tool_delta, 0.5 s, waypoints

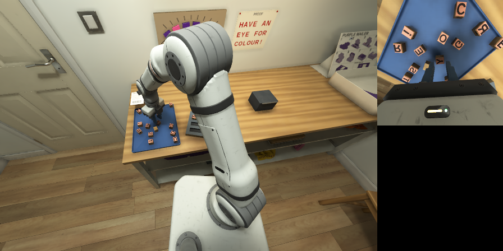R -174 564 461, 0 100 0, 57 0 82, 29. Camera 620, 0 80 59, 100 0 0

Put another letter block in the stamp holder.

R499499522
